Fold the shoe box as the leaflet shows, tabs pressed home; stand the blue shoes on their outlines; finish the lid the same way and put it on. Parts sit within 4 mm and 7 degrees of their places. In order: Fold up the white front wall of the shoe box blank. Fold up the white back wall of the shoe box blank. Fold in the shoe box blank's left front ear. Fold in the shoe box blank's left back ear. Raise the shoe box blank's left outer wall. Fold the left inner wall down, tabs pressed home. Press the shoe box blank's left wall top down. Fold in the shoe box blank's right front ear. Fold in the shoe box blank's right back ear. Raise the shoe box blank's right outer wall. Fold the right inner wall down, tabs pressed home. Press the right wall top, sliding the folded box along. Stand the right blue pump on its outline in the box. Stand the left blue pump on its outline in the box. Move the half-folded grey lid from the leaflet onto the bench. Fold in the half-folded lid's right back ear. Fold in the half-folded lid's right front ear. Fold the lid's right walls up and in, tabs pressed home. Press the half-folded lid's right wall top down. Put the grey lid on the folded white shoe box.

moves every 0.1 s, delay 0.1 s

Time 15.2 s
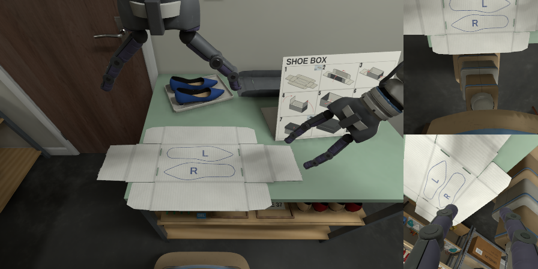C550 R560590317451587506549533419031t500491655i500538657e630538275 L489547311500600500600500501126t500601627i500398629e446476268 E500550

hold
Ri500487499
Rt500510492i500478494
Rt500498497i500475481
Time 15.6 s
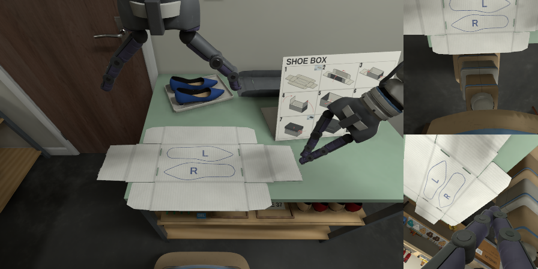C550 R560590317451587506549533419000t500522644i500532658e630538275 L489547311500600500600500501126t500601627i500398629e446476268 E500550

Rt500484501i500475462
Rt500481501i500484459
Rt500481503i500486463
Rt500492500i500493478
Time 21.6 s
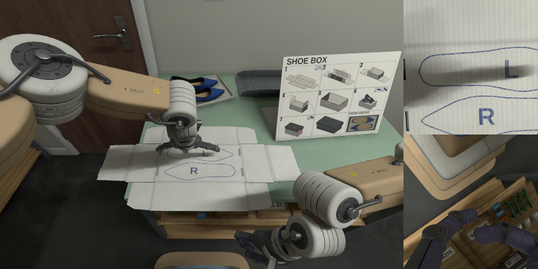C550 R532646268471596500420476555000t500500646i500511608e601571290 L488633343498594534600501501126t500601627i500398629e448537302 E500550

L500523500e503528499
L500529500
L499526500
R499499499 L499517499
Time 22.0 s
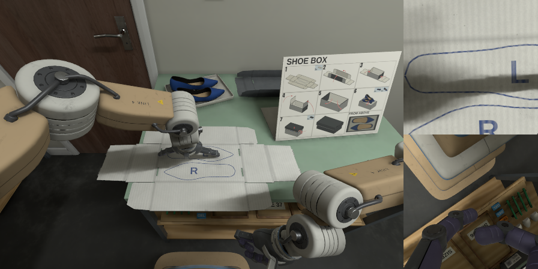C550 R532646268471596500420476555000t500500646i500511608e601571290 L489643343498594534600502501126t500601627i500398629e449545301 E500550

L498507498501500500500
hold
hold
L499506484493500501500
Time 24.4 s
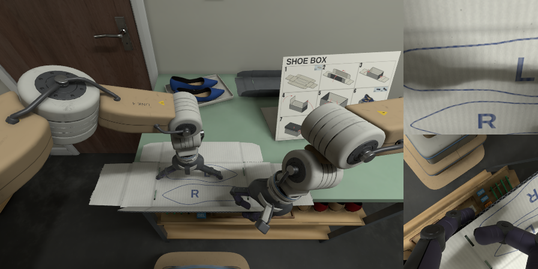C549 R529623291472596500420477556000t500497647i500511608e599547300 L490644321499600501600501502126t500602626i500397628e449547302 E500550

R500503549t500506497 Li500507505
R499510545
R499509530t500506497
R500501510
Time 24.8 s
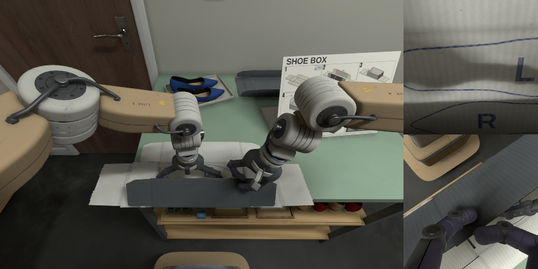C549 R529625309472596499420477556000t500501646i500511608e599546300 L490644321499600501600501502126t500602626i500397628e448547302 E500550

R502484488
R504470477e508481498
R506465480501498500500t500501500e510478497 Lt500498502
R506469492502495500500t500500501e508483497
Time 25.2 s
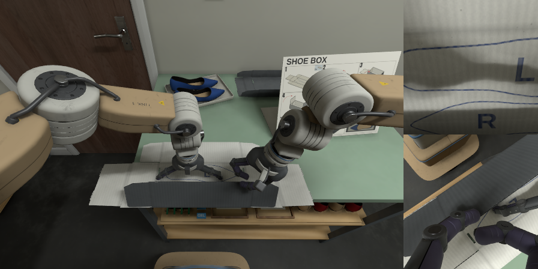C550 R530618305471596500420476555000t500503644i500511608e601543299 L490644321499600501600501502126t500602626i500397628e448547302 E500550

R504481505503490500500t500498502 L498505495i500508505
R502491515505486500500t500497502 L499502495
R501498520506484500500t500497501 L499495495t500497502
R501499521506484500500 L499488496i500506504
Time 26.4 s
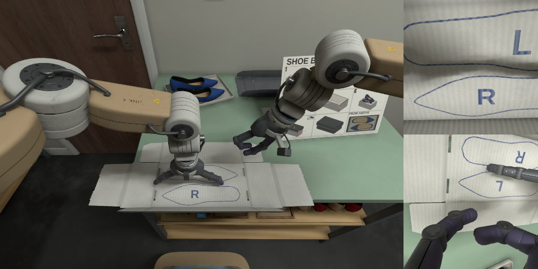C550 R533612328468595503406469486000t500500646i500511608e601536299 L490639312499600500600501501126t500602626i500398629e446544302 E500550

R500504522508482500500 L499502466
R499505522508482500500 L499501479
R498507522508482500500 L499500490
R497508522508482500500
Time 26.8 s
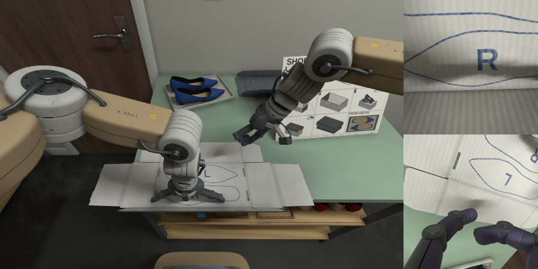C550 R533614338467594505413471459000t500500646i500511608e597536300 L490640300499600501600501501126t500602626i500398629e444547302 E500550

R497509521508482499500
R497509520509482499500
R497509520509482500500
R497510520508482500500
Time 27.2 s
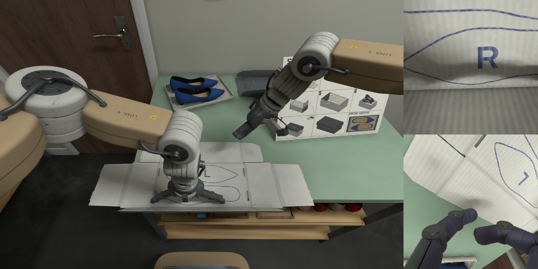C550 R532618347465594506427477435000t500500646i500511608e591537302 L490641300499600500600501501126t500602626i500398629e444547302 E500550

R497511519508483499500
R497511519508483499500
R497512519509482499500
R496513518509482499500
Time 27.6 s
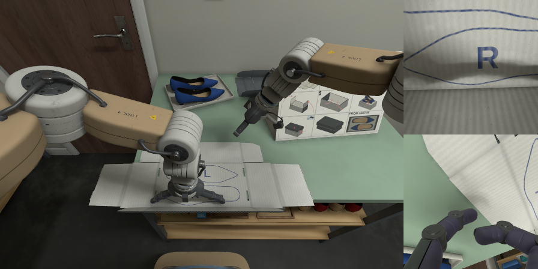C550 R531623356464593507447485417000t500500646i500511608e582539304 L490641300498600500600502501126t500602626i500398629e444547302 E500550

R496516514509482499500
R496518511508483499500
R497527504507486499500
R496531499506490500500 L500500499
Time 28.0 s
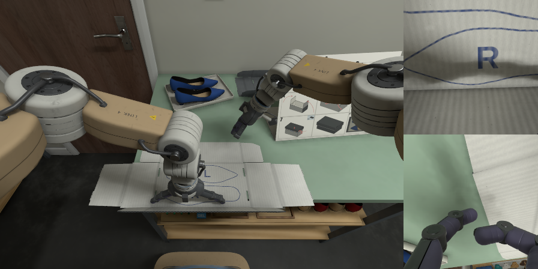C550 R530631363463593508470496405000t500500646i500511608e571544305 L490641300499600500600501501126t500602626i500398629e444547302 E500550

R498522496504495500500 L500504499
R499507497 L499508499
L499510499
R500499497 L499509499
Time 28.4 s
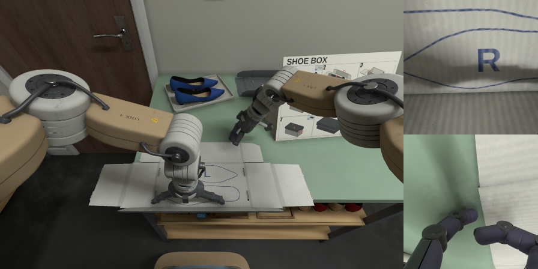C550 R529639363462592509476500403000t500501646i500511608e568551304 L490643300498600500600502501126t500602626i500398629e445548302 E500550

L499506499
Rt500499501
Lt500499501
Rt500499501 Li500503502
R500500497
R500500491 Lt500498501
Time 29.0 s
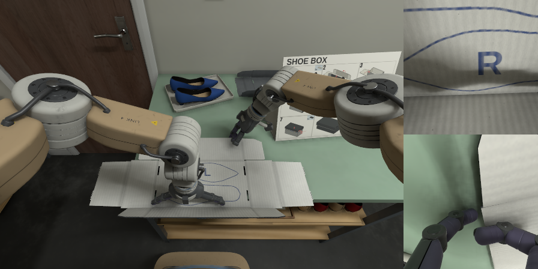C550 R529639363462592510476500403000t500501646i500511608e569551304 L490645300499600500600500501126t500602626i500396627e444550302 E500550

R501500484499500499500t500498500 Li500503502
R501501480i500499500
R500501481t500499500 L499501500501500501500
R500500487 L499489505505500501500
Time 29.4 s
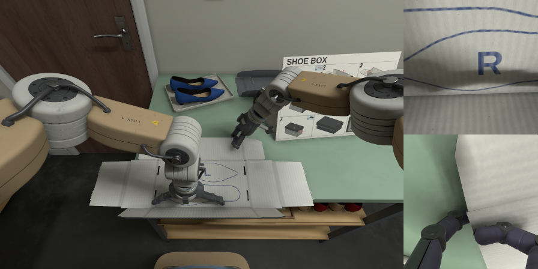C550 R529639359463592509476500403000t500499646i500511608e575549305 L490644301499600500600501501126t500602626i500397628e445550302 E500550

R500500493 L499478513509500500500e503480502
Rt500500501 L499478524512500500500i500499500e502478502
Ri500501500 L500488531514500500500t500501500i500498499e505487500
Rt500501501 L500499530515500500500i500498499
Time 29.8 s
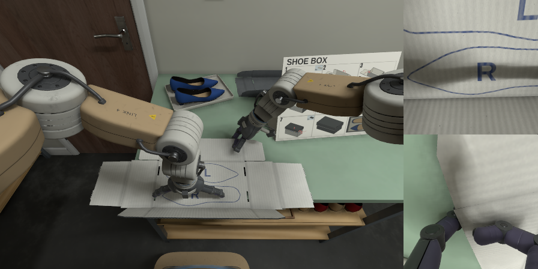C550 R529639356463592509476500403000t500499646i500510608e578548304 L490638306499599512600501501126t500601627i500399630e445543302 E500550

L500506525514500500500
L499511514509500500500
L499513505
Rt500501500 L499514499
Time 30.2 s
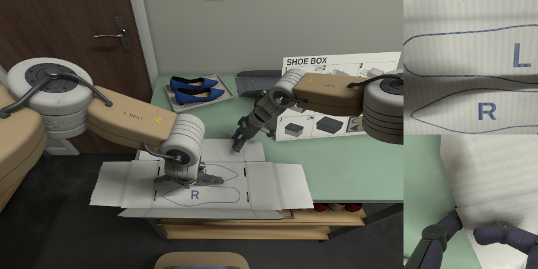C550 R529639356463592509476500403000t500500647i500511608e578548304 L490641317498596528600502501126t500602627i500397629e447544302 E500550

R499498495 L499514498
R499482490 L499511498t500499500
R499465484t500502499e520473500 Li500503502
R499459473
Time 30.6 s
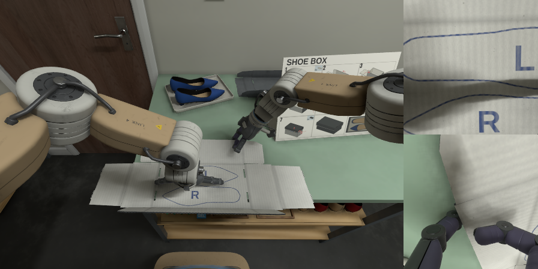C550 R529637354463593509476500403000t500497648i500511608e580546304 L491645318500596530600500501126t500602626i500394626e447547302 E500550

R499466463t500504498 Lt500499500i500506504
R499477455t500505497 Li500506504
R499489449 Li500506504
R500503448t500508496 Lt500499501
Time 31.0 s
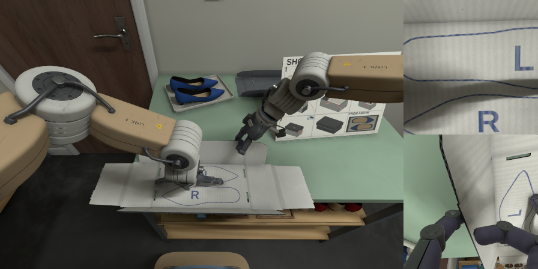C550 R529623341463592510475501403000t500495649i500511608e594536302 L490644318500596530600500501126t500602626i500396627e447547302 E500550

R500512452t500508496
R500511469t500508496 Li500506504
R500503488t500508496 Lt500498501
R501488509e496488501
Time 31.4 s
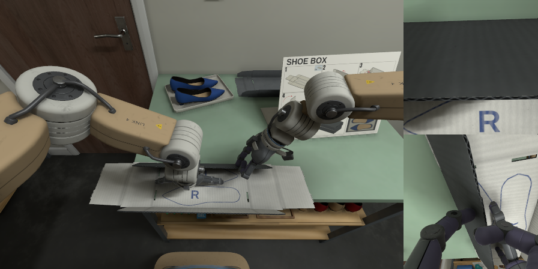C549 R530625325463592510476501403000t500498647i500511608e601538299 L490644318499595530600501501126t500602626i500397628e447547302 E500550

R501474521e493481502 Li500506504
R498468521498498500500e493480503 Lt500498501
R493470515497496501500
R484481506495492501500t500501499 Li500507504
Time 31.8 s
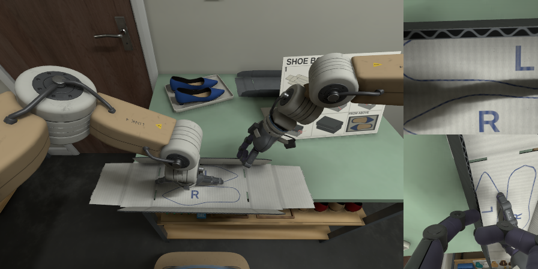C549 R530617331463592508477499403000t500503644i500511608e600532300 L490644318499596530600500501126t500602626i500397628e447547302 E500550

R475492499493488501500t500497502 Lt500498501
R470497495492486502500t500495502
R470498494492486503500t500496502
R471498494492487504500
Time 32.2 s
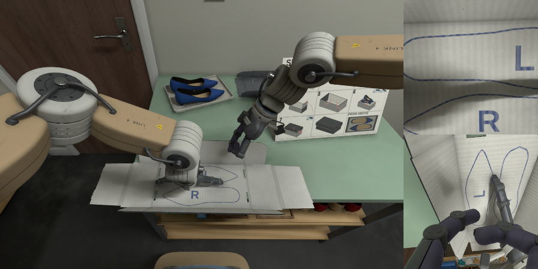C549 R521613331461592493492490401000t500502645i500511608e589530303 L490645318499596530600501501126t500602626i500397628e447547302 E500550

R472498495493487504500 Li500506504
R482499496496492502500 Lt500497501
R492499498
Lt500497502
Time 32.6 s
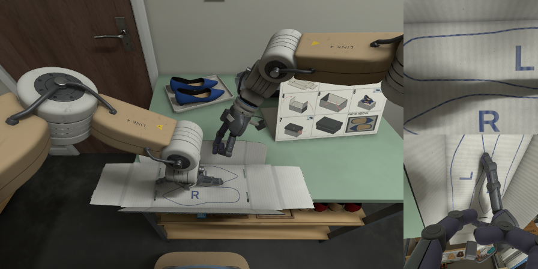C549 R511613329459589478510480403000t500500646i500511608e576531305 L491645318499596530600500501126t500602626i500397628e448547302 E500550

Li500507505
hold
hold
R500499499
R501499499 Li500508505
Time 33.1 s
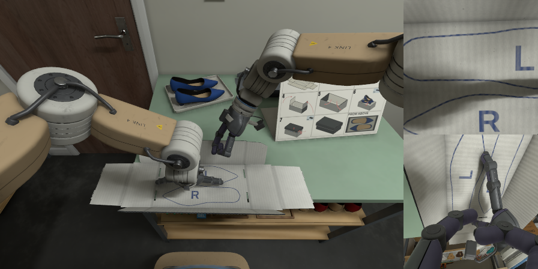C549 R510613329459589478510480402000t500500646i500511608e576531305 L490645318499596530600500501126t500602626i500397628e447547302 E500550

hold
hold
hold
Rt500494502i500502504
Rt500468507i500517523
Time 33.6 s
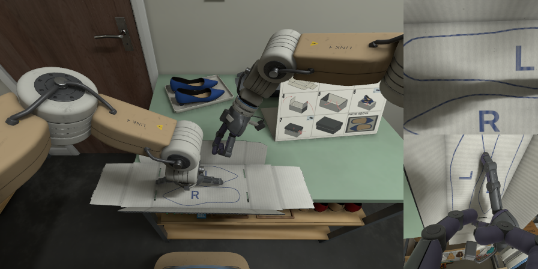C549 R511613329459589478510480402000t500500646i500511608e576531305 L490645318499596530600501501126t500602626i500398628e447547302 E500550

Rt500439503i500553534
Rt500420486i500580518
Rt500434477i500573497
Rt500461479i500543486
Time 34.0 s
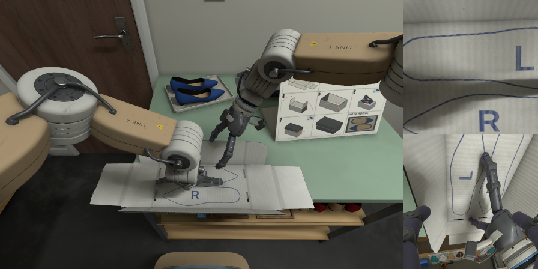C549 R511613329459589478510480402126t500427645i500574642e576531305 L490645318499596530600501501126t500602626i500398628e447547302 E500550

Rt500481487i500516490
Rt500492494i500505496 Lt500496502
hold
R500510501498499500500
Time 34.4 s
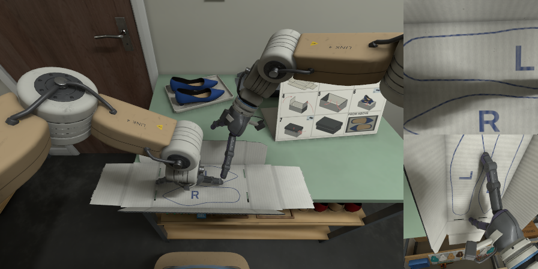C549 R511613329459589478510480402126t500399627i500602629e576531305 L490645318499596530600501501126t500602626i500398628e447547302 E500550

R499530504496499501500 Li500508505
R499534494495499501500
R499518472
R499502454
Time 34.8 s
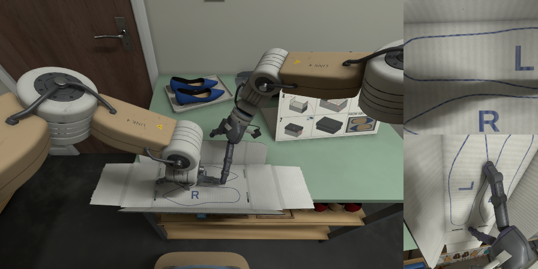C550 R511623327459587472511475404126t500398627i500603629e572538305 L491645318499596529600500501126t500601626i500398628e448547302 E500550

R499496446502501500500
R500501450504502499500e529502495 Lt500497502
R500509462508504499500
R499515476511506500500t500502501
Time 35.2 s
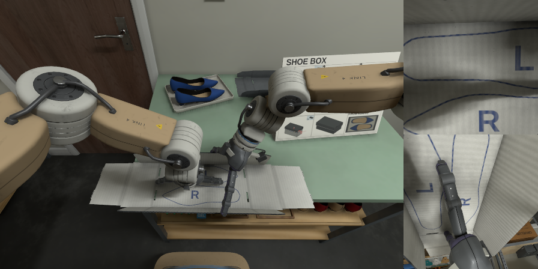C549 R510623308459589479509480402126t500397626i500603629e585538304 L490644318499595530600500501126t500602626i500398628e447547302 E500550

R499519485514507500500
R500514499512507500500 Lt500496503
R501503515
R501492526
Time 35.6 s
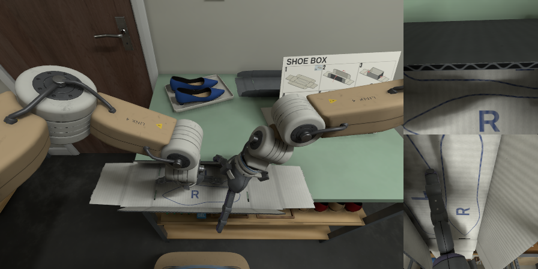C549 R510629305458591498500498400126t500399626i500603629e589543304 L490644319499595530600501501126t500602626i500398629e447547302 E500550

R500487530500500500500
R499489523
R499496511
R499501502500500504500i500498501 Li500507505
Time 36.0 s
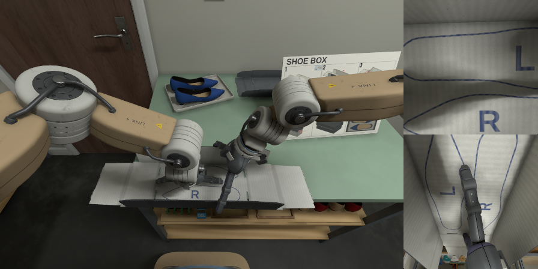C549 R510625316458591498500498400126t500399626i500604628e589540304 L490644318499596530600501501126t500602626i500398629e447547302 E500550

R498502498500500512500
R496501497501500518500i500497502 L494497497498500501500t500493505i500508505
R496502497501500521500 L486477496494501501500t500494505i500507504
R496501497501500521500 L475460497491501500500
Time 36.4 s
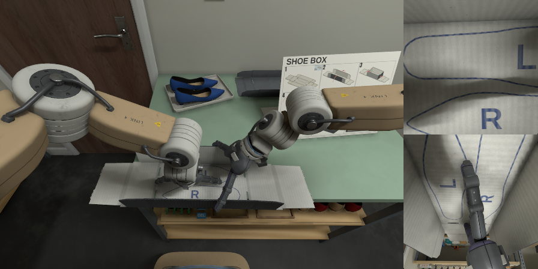C549 R509625315442582498501498400126t500399626i500602629e596545301 L489642318498596528600501500126t500599628i500402632e446546302 E500550

R496500497500500520500 L466453498490501500500t500493505i500512507
R496500497500500521500 L459456498491500500500t500486508i500522511
R496500497500500521500e516525483 L456462499492500500500t500497503i500505503e457465497
R496499498500501521500i500501499e512525484 L452465500493500501500t500501501e456463492
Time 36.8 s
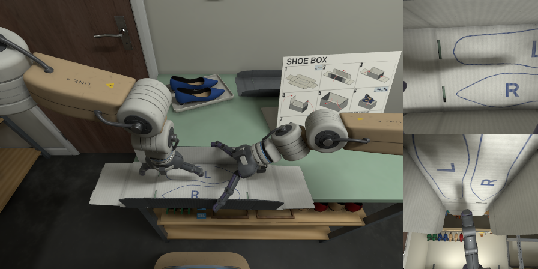C550 R507623315422562499501499400126t500399626i500601629e607555294 L475625317499599516600501499126t500587636i500419641e431534304 E500550

R497499498500500521500e508526484 L450467500493500501500t500502501e455468488
R497499498500500522500t500499500 L450470496494500501500t500497503i500499501
R497498498500500522500t500499500i500502499 L452473492494500501500t500497502i500503502
R498501498500500517500t500501500i500502498 L457481482495500502500t500490505i500515507e465483483
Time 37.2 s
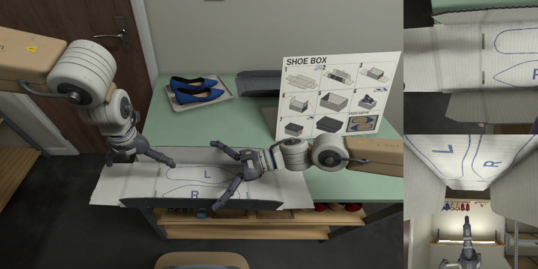C550 R506621315407537499501500400126t500398626i500601629e611564288 L455613316499600508600501499126t500588638i500413639e412521299 E500550

R498507497500500509500t500501500 L463489470496500503500t500496502i500504502e474488485
R499510497 L468496462496500504500t500491505i500511505e478492487
L469499460495499504500t500499501i500497500e482490487
Ri500501499 L470504461492499503500t500499502i500499501e482494487
